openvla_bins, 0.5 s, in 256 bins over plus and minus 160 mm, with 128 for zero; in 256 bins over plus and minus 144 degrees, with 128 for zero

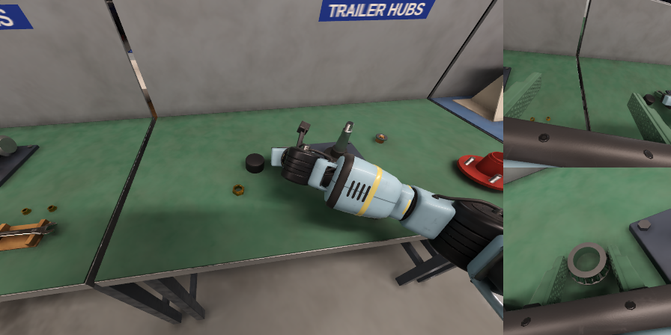R 114 -51 633, 3 -22 97, 100 3 -3, 52. L -441 -66 121, 11 -39 92, 99 6 -9, 110. Base. Camera 429, 0 -70 -71

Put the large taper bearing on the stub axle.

151 100 84 128 128 128 98 128 128 128 128 128 128 255 128 128 128
